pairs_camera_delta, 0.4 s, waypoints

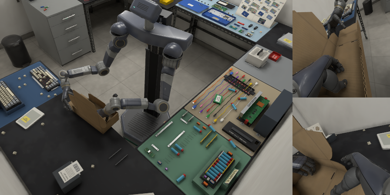R -501 47 1591, 74 65 14, -49 67 -56, 94, tips 15 -7 124, 21 102 126, 4 101 125, -12 102 122, -28 100 105. L -300 155 1555, 0 66 75, 99 10 -10, 27, tips 15 -25 124, 21 -66 125, 4 -69 125, -12 -68 121, -27 -70 109. Base. Camera 2075, 3 -66 -75

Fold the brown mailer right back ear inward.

R: position x=+19 y=-22 z=+27 rotation rx=+2.8 ry=-14.6 rz=-5.6 grip=-1 thumb thumb_x=+0 thumb_y=+0 thumb_z=+0 index index_x=+0 index_y=+0 index_z=+0 middle middle_x=+0 middle_y=+0 middle_z=+0 ring ring_x=+0 ring_y=+0 ring_z=+0 little little_x=+0 little_y=+2 little_z=-1 | L: position x=+1 y=+7 z=+8 rotation rx=+0.0 ry=+1.1 rz=-0.7 grip=+10 thumb thumb_x=+0 thumb_y=+0 thumb_z=+0 index index_x=+0 index_y=-15 index_z=+2 middle middle_x=+0 middle_y=-3 middle_z=+2 ring ring_x=+0 ring_y=+0 ring_z=+0 little little_x=+0 little_y=+1 little_z=+0
